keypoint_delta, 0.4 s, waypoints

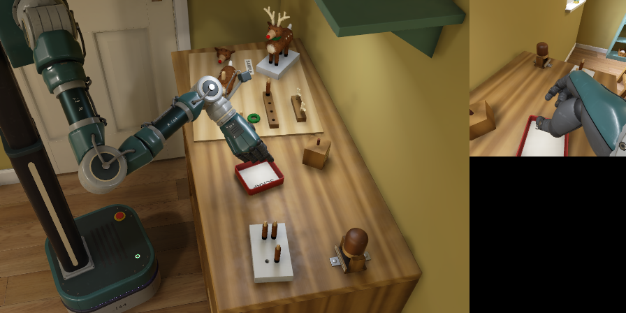R 84 901 872, 57 81 13, 32 -8 -94, 20, tips 15 22 124, 15 71 125, 6 44 74, -10 40 66, -22 39 59. Base. Camera 1028, 0 72 69, 100 0 0

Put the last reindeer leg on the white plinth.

R493522628505479535514482548t500500500i501500500m500500500r500500499l500500500
